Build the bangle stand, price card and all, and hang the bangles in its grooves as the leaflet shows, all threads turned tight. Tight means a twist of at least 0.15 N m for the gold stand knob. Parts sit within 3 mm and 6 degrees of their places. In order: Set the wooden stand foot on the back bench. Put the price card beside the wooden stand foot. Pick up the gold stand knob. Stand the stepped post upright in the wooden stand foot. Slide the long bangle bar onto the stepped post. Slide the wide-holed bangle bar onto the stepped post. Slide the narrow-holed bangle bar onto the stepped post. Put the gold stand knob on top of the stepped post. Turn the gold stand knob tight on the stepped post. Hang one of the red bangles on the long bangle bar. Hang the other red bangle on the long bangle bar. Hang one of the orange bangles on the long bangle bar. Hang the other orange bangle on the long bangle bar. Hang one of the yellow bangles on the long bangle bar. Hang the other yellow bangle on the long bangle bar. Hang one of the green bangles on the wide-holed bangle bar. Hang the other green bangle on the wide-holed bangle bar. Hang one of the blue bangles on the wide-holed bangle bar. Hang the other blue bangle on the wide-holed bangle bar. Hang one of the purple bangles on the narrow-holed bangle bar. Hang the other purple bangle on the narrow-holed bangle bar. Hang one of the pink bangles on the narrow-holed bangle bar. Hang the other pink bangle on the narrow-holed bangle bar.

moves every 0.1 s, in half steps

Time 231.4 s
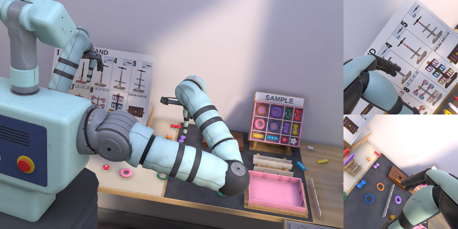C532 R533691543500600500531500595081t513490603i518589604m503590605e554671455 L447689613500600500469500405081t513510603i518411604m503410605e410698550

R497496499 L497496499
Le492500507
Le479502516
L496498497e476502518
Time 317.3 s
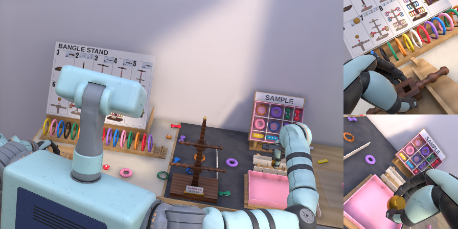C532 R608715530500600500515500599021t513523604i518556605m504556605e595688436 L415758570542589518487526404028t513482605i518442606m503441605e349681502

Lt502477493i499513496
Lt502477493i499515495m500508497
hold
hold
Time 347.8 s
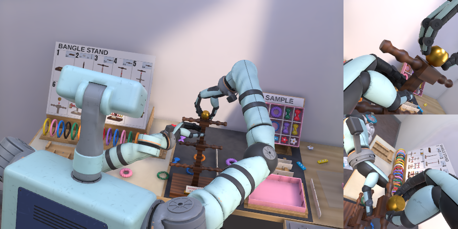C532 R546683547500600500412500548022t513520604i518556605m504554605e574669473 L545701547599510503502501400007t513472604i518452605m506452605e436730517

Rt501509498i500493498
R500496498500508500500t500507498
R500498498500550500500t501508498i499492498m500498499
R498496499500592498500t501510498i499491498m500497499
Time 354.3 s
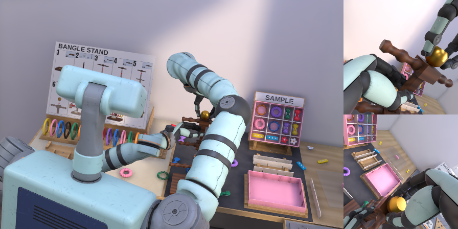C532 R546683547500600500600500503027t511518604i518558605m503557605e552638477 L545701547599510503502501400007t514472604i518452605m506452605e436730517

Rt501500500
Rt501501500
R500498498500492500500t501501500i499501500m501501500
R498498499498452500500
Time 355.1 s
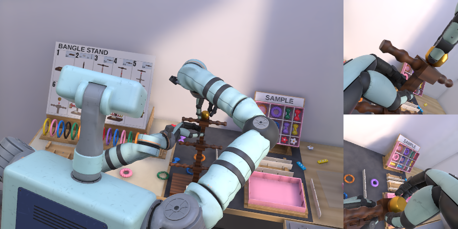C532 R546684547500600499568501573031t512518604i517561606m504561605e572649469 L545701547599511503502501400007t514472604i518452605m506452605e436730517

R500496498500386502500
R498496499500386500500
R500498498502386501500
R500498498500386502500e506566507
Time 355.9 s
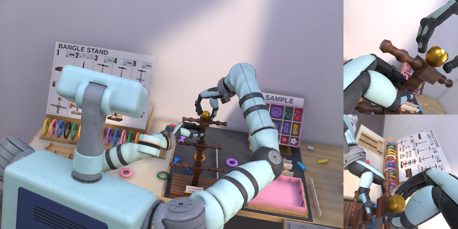C532 R546683547500600500418500557030t513518604i517561606m504561605e576670471 L545701547599511503502501400007t514472604i518452605m506452605e436730517

R496498499500476500500m500496500
Rt500504500i500494500m500496500
Rt500499500i500499500m500496500
Rm500496500
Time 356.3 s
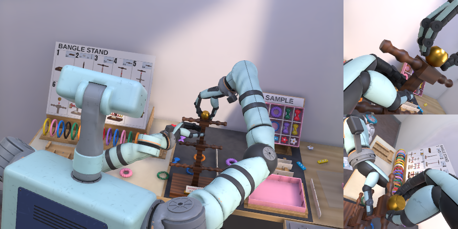C532 R546684547500600500412500548023t513520605i517556606m504556605e574670473 L545701547599511503502501400007t514472604i518452605m506452605e436730517

Rm500496500
Rm500495500
Rt500505499i500495499m500500499
Rt501510498i500492498m500499499
R500496498500508500500t501511498
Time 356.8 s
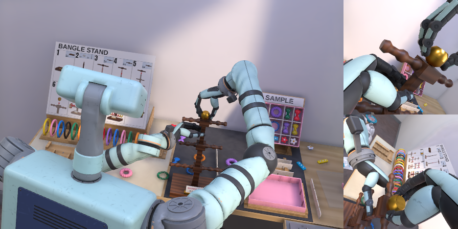C532 R546684547500600500413500549021t513521604i518555606m504554605e574670473 L545701547599510503502501400007t514472604i518452605m506452605e436730517

R500496498500550498500t501512498i500492498m500497499
R497496497500584498500
R497496495502562501500t501511497i499491497
Rt502513496i499490497m500496498
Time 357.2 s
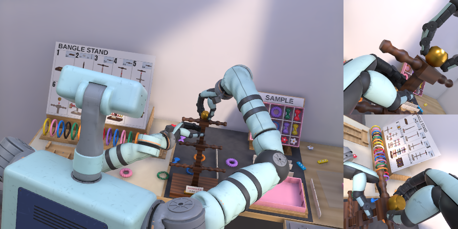C532 R546684547500600500441500580020t512522604i518555605m504554605e581669466 L545701547599511503502501400007t514472604i518452605m506452605e436730517

R498496500t503511497i499492498m500496499
Rm500497499
R498496499500508500500t503510498
R497496497498550499500
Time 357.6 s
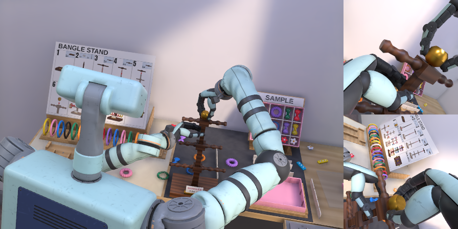C532 R546684547500600500447500585020t512521604i518555606m504553605e581669466 L545701547599510503502501400007t514472604i518452605m506452605e436730517

R497496497498592499500
R498496499500610500500t502512497
R496496499502614500500t502514497i500491497m500497499
R496496501501614498500t502515496i500490497m500496499
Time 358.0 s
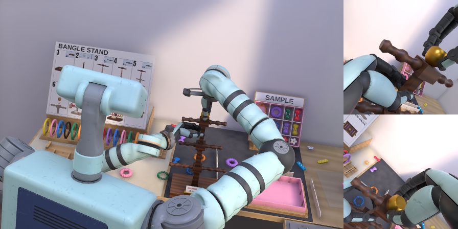C532 R546684547499600499527501596020t512521604i518554605m503553605e581659463 L545701547599510503502501400007t514472604i518452605m506452605e436730517

R496496501500614498500t503516495i499489496m500496498
R498496500500614498500
R498496500500614498500
R500496498500616498500
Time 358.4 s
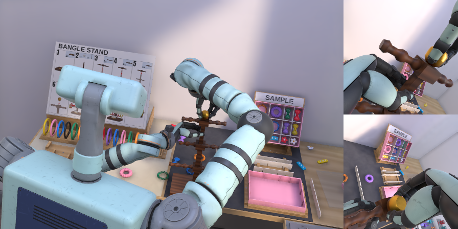C532 R546684547498600499591502542019t511522604i517554605m503553604e566644472 L545701547599510503503501400007t514472604i518452605m506452605e436730517

R500494498500608498500t503512497i500493498m500497499
R498492499501566496500t501504500i500497500m500499500
R498492499501522496500t500499500i500501500m500501500
R501494496500504500500t500499500i500501500m500501500
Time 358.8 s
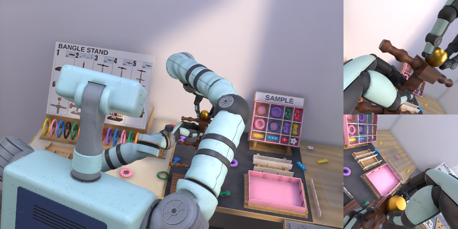C532 R546684548500600500600500502023t510520604i517556606m503554605e552637477 L545701548599510503503501400007t514472604i518452605m506452605e436730517

R501496496t501498500i500501500m500502500
Rt501498500i500502500m500502500
Rt501497500i500503500m500503500
Rm500503499
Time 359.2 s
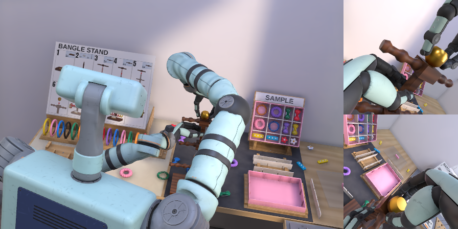C532 R546684547500600500600500502028t511517604i517558606m503557605e552637477 L545701547599510503502501400007t514472604i518452605m506452605e436730517

Rt500499500
Ri500502500m500502500
R500498498500492500500t501501500m500502501
R500498498500452500500e551526488
R499498496500410500500
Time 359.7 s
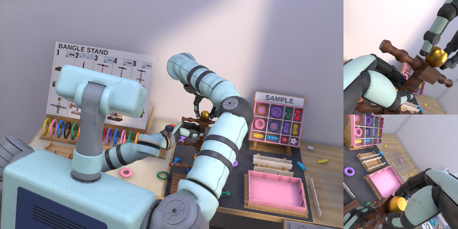C532 R546684548500600499598500518030t512517604i517560606m503560605e556639476 L545701547599510502502501400007t514472604i518452605m506452605e436730517

R501498496500390502500m501501500
R501496496500386502500
R499496496502386501500
R497496497502386501500
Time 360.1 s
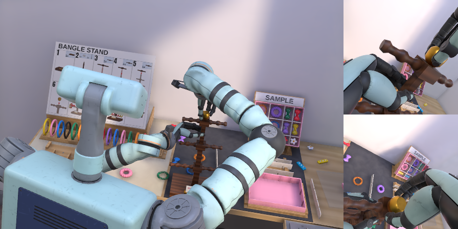C532 R546684547500600499551501586031t512518604i517560606m504561605e576653467 L545701547599511503502501400007t514472604i518452605m506452605e436730517

R500498498500384500500
R500498498500384500500
R500498498500386502500
R500498498501386504500
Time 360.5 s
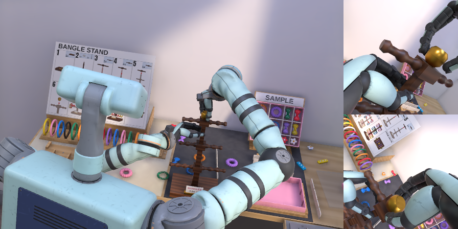C532 R546683547501600499467501594031t512518604i517560606m504561605e582666464 L545701547599511503502501400007t514472604i518452605m506452605e436730517

R498498499500386502500
R496498499500394502500
R496498499500434502500
hold
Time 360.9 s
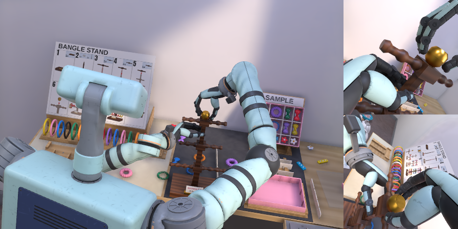C532 R546684547499600500413499549031t512518604i517560606m504561605e575670472 L545701547599510503502501400007t514472604i518452605m506452605e436730517

hold
R497496497500500500500
hold
Rt500503500i500496500m500498500
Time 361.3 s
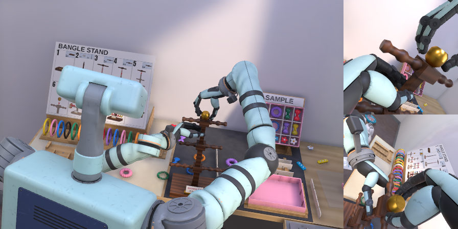C532 R546684547499600501412499548031t512518604i517560606m504561605e575670472 L545701547599511503502501400007t514472604i518452605m506452605e436730517

Rt500505500i500494500m500495500
Ri500494500
Rt500501500i500494500m500495500
Rt500499500i500499499m500495500
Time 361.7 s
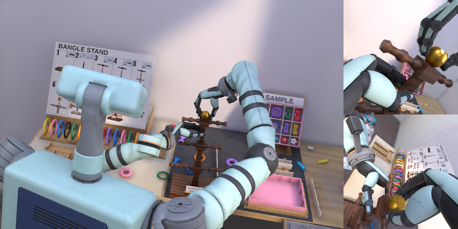C532 R546684547499600500412499548023t512520605i517556606m504556605e575670472 L545701547599511503502501400007t514472604i518452605m506452605e436730517

Rm500495500
Rm500495500
Rt501505499i500496499m500500499
Rt501511498i500492499m500499499
Rt501513497i500491498m500498498 Lt507464479i498525485m499515492
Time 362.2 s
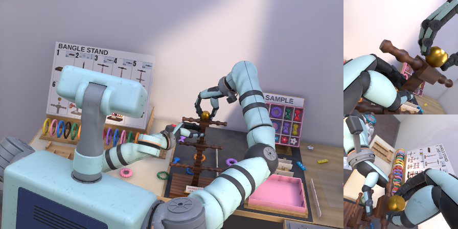C532 R546684547499600500412499548021t512520604i517555605m504554605e575670472 L545701547599511503502501400007t514472604i518452605m506452605e436730517

R500496498500508498500m500497499
R499496496498548499500i500491498m500496499 Lm500513493
R499496496500592498500 Li497525486m503509496
R499496496502610500500t502512497i499490497m500495498
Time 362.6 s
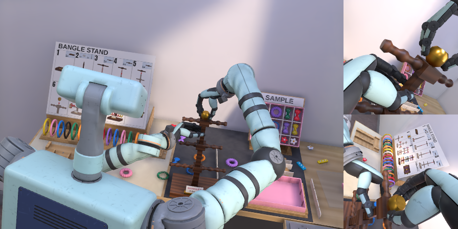C532 R546684547501600499435501576020t511521604i518555606m504553605e580669467 L545702547599511502502501400007t515472604i518453605m502452605e436730517

R497496497502614501500t503514497i499489497e520470471 Lt505464479i497524486m502511495
R495496497500614500500t503516496i499488496m500495498 Lm501512493
R494496499500614500500
R496498501500614500500
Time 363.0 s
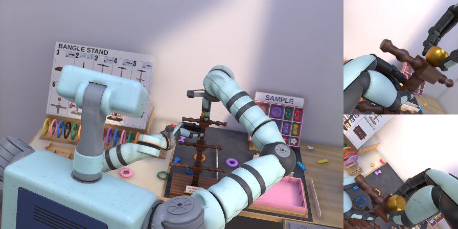C532 R546684547500600499516501599019t511522604i518554605m503553605e581659463 L545702547599511503502501400007t515472604i519452605m502452605e436730517

R496496501500614500500 Lm502511495
R498496499500614498500
R498496499499616496500
R498496499499616496500 Lm501513493
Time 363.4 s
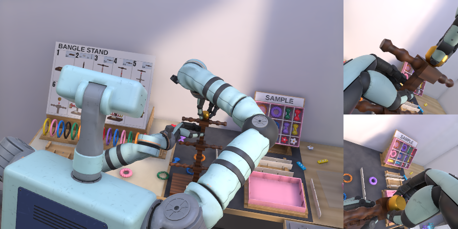C532 R546684547499600499586502551019t511522604i518554605m503553605e566644471 L545702547599511503503501400007t515471604i519452605m504451605e436730517

R498496499501606496500t503512497i499491498m500496499
R498494499501566498500t501504499i500497499m500499499
R498494499501524498500t500499500i500501500m500501500 Lt504464479m500514492
Rt500499500i500501500m500501500
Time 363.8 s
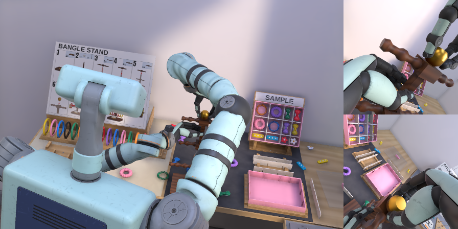C532 R546684548500600500600500503021t511520604i518554605m503553605e552638477 L545702548599510503503501400007t515471604i519452605m505451605e436730517

R501496496500500500500t501499500i500502500m500502500 Lm498516491
R499496496t501498500i500502500m500502500 Lm496518489
Rt501496500i500506500m500506500
Rt501497500i500505500m500506500 Lt505464479m499515491
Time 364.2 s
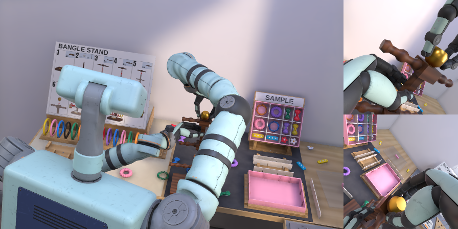C532 R546684547500600500600500502027t511518604i518558606m503557605e552637477 L545701547599510503502501400007t514472604i519452605m504452605e436730517

Rt501499500m500504500 Lm500514493
Rt501501500 Lm501512494
R500498498500492500500t501501500
R499498496500452500500 Lm500514492
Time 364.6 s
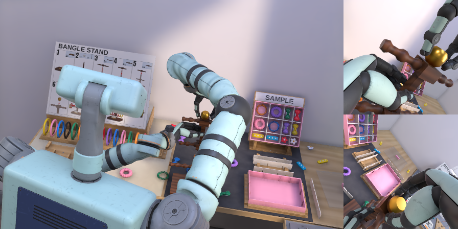C532 R546684547500600500600500505032t512517604i518561606m503561605e552638477 L545702547599510503502501400007t514472604i519452605m503452605e436730517

R497498497500410500500e593546467 Lm501512494
R499498496500390502500 Lm500514493
R501496496500386502500 Lm499515491
R501496496500386502500 Lm501512494
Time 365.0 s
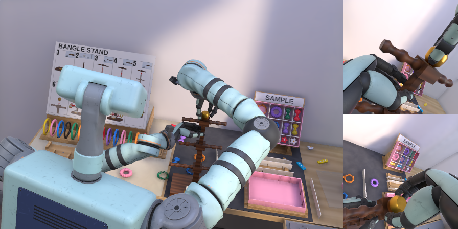C532 R546684547500600499568501573031t512517604i518561606m503561605e572649469 L545701547599511503502501400007t514472604i519452605m500452605e436730517

R499498496500386502500 Lm504509496
R498498499502386501500
R500496498502386501500 Lm503511495
R500496498500386502500 Lt504465480m502513493
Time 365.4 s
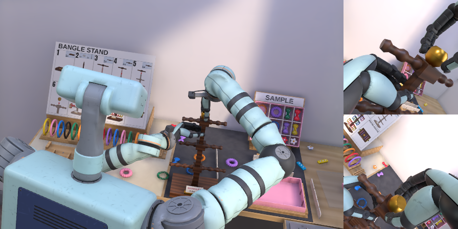C532 R546684547501600499488501599031t512517604i518561606m503561605e582664463 L545702547599511503502501400007t514471604i519452605m503451605e436730517

R498498499500386502500
R498500499500384502500
R498498499500392502500t500503500i500496500m500497500 Lm499515492
R496496499500434502500t500505500i500494500m500495500
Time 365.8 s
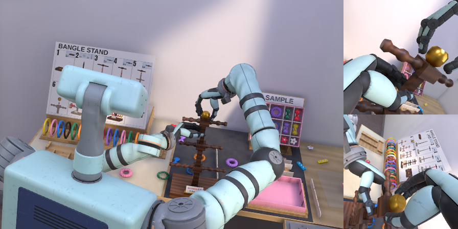C532 R546684547500600500417500556030t512518604i518561606m503561605e577670470 L545702547599511503503501400007t514472604i519452605m506452605e436730517

R495496497500478500500i500494500 Lm498516490
R497496497t500504500i500494500m500495500 Lm497517489
Rt500499500i500499499m500495500 Lm498516490
Rm500495500 Lm500513493
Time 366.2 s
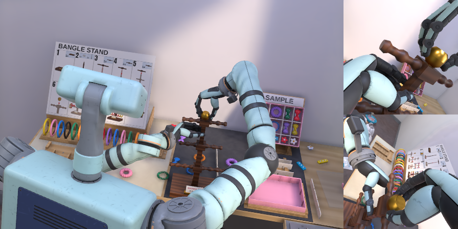C532 R546684547500600500412500548022t513521605i518556606m503555605e575669472 L545701547599510503502501400007t513472604i519452605m502452605e436730517

Rt500504500i499495499m500500499 Lt505464479m502511494
Rt501511498i499491499m500499499 Lm503510495
R497498497500508500500t501514497i499490498m500498499
R497496497500548498500 Lm501512494
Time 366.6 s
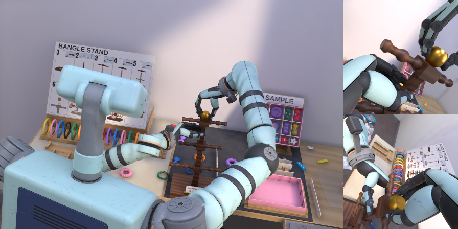C532 R546684547500600500413500549021t512522605i518555606m503554605e575669472 L545702547599511503502501400007t514472604i519452605m503452605e436730517

R500496498500592498500i500489497m501496499
R499496496500610500500t503514496i500488497m501495498
R497496497502614500500t503516495i499488496e520470471
R496498499502614500500t503517495i499487496m500495498
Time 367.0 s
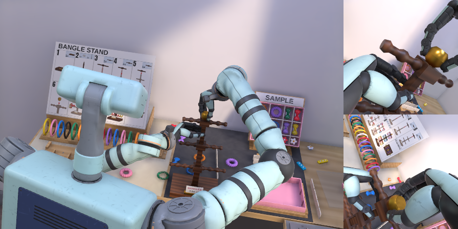C532 R546684547501600499473501596020t512522604i518555606m504554605e582665463 L545701547599511502502501400007t514472604i519452605m501452605e436730517

R496498501500614502500
R496496501500614500500
R496496501500614498500
R498496500500616498500
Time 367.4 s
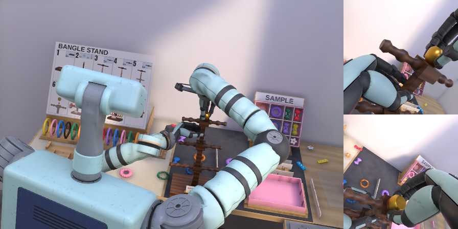C532 R546684547499600499556501583019t511522604i519554606m503554605e575652467 L545702547599510503503501400007t514472604i519452605m501452605e436730517

R498496499500616498500
R498496499499616496500 Lt503464480i497525486
R498496499499606496500t503513497i499491497m500496499
R498494499501566496500t501504499i500497499m500499499
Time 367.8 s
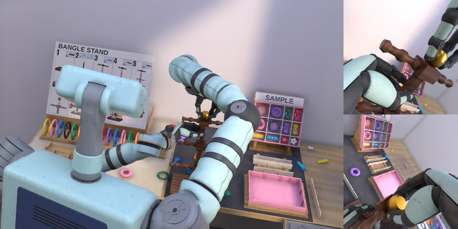C532 R546684547499600499599501513019t511522604i519554606m503554605e555639476 L545701547599510503503501400007t513471604i518452605m501452605e436730517

R500494498501524498500t500499500i500501500m500501500
Rt500499500i500501500m500501500
Rt501499500i500502500m500502500
R500496498t501498500i500502500m500502500
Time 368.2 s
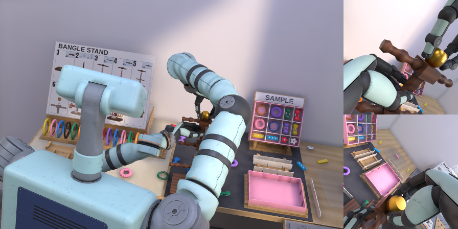C532 R546684547500600500600500502024t510520605i519556606m503556605e552638477 L545701547599511503502501400007t513471604i518452605m501452605e436730517

Rt501496500i500506500m500505500
Rt501496500i499505500
Rt501499500
hold
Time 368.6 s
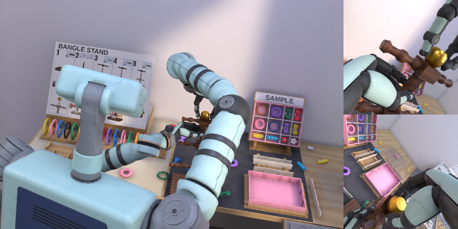C532 R546684547500600500600500502032t512516605i518561606m503560605e552638477 L545701547599510503502501400007t513472604i518452605m501452605e436730517

R499498496500492500500t501501500m500501500
R497498497500452500500
R498498499500408500500
R501498496500390502500i500499500e604566464
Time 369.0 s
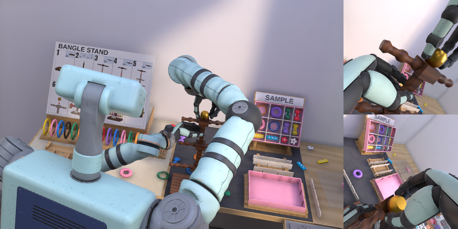C532 R545684547500600499593500538032t512517605i518562606m503561605e562641473 L545701547599510502502501400007t513472604i518452605m501452605e436730517

R501498496500386502500
R501496498500386502500 Lt503465480i497526485m503513493
R500496498500386502500
R499498496502386501500
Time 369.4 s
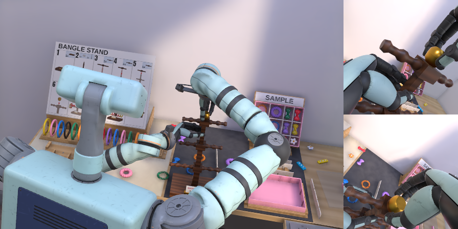C532 R546684547500600499531501595031t513517605i518561606m503561605e579657465 L545702547599511503502501400007t513472604i519452605m503452605e436730517

R499498496502384501500
R500498498500384502500
R500498500500386502500
R498498499500386502500
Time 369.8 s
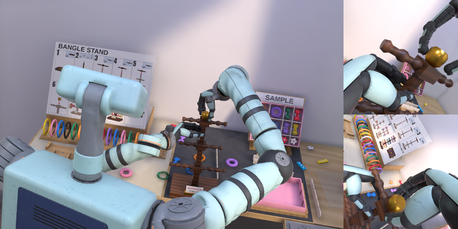C532 R546684547501600500447501585031t513517605i518561606m503561605e581668465 L545702547599511503502501400007t513472604i519452605m504451605e436730517

R496498499500394502500
R496498499500434502500
R495498497500478500500
R497496497
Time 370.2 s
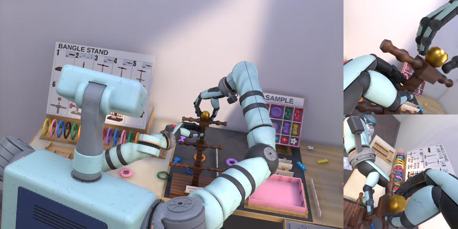C532 R546684547499600500412499548031t513517605i518561606m503561605e575670472 L545702547599511503502501400007t513472604i519452605m504452605e436730517

hold
Rt500503500i500495500m500497500
Rt500505500i500493500m500495500
Rt500505500i500493499
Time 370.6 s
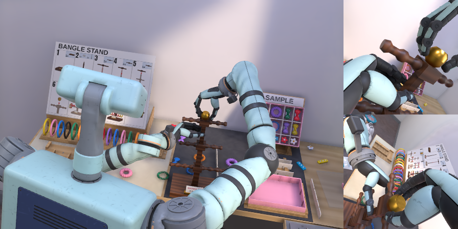C532 R546684547500600500412500548026t513519605i518557606m503559605e575669472 L545702547599511503502501400007t513472604i519452605m504452605e436730517

Rt500505500i500498499m500495500
Rt500499500m500495500
Rm500495500
Rt501508498i500495499m500499499
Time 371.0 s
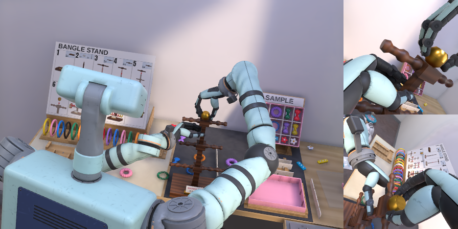C532 R546684547500600500412500548023t512520605i518556605m503554606e575669472 L545702547599511502502501400007t513472604i519452605m504452605e436730517

Rt502523493i499486496m500495497
Rt504535485i499479492m501491495
Rt504536483i499476490m501488495
R497496497500506500500
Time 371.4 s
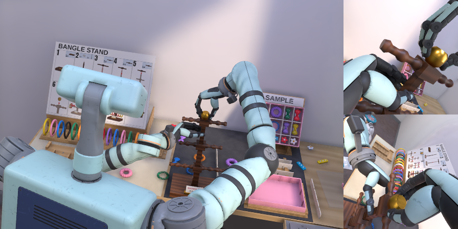C532 R546684547500600500413500549018t512524604i515555605m504554605e575669472 L545702547599511503502501400007t513472604i519452605m504452605e436730517

R498496499500540498500i500475489
R498494500500576498500
R498494499500592500500
R498496499502594501500
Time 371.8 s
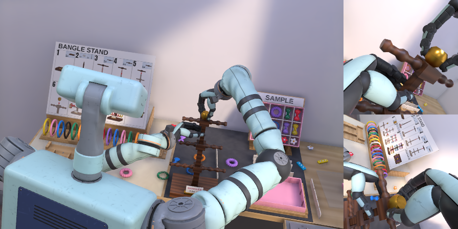C532 R546684547500600499445501583018t513524604i515555605m503553605e581668465 L545702547599511502502501400007t513471604i519452605m504451605e436730517

R498496499502594500500
R498494499500594500500e496466499
R496494501500594500500
R496496501500594500500
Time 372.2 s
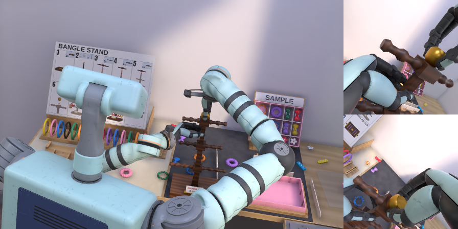C532 R546684547500600500513500599018t513523604i515555605m503553605e581660463 L545702547599511503502501400007t513471604i519452605m504451605e436730517

R498496500500594500500
R498494499500592500500
R498494499500574500500
R498496500500552498500
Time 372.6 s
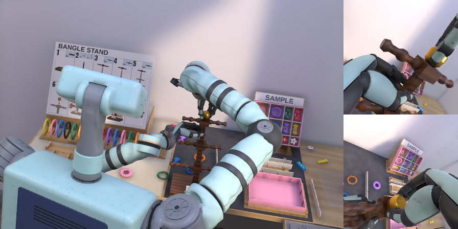C532 R546684547500600500574500567018t513523604i515555605m503553605e572649469 L545702547599510503502501400007t513471604i519452605m504451605e436730517

R498496499500544498500
R498496499500542500500t503535483
R498496499498542500500
R498496499498542500500
